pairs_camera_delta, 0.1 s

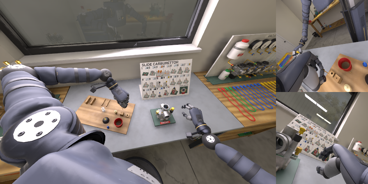R 317 128 637, -16 -5 99, 5 -100 -4, 23, tips 15 28 124, 24 66 125, 6 66 126, -10 40 66, -21 39 60. L -99 94 599, 9 72 69, -76 -39 52, 0, tips 17 -38 106, 19 -52 108, 7 -44 69, -10 -41 61, -22 -40 55. Base. Head 32 48. Camera 632, 0 -67 -74

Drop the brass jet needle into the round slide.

R: position x=+0 y=+0 z=+0 thumb thumb_x=-1 thumb_y=+0 thumb_z=+0 index index_x=+0 index_y=+1 index_z=+0 middle middle_x=-1 middle_y=+0 middle_z=+0 ring ring_x=+0 ring_y=+0 ring_z=+0 little little_x=+0 little_y=+0 little_z=+0 | L: position x=+37 y=-10 z=-12 rotation rx=+0.0 ry=-5.1 rz=-5.7 thumb thumb_x=+0 thumb_y=-2 thumb_z=-1 index index_x=+0 index_y=+2 index_z=-1 middle middle_x=+0 middle_y=+0 middle_z=+0 ring ring_x=+0 ring_y=+0 ring_z=+0 little little_x=+0 little_y=+0 little_z=+0
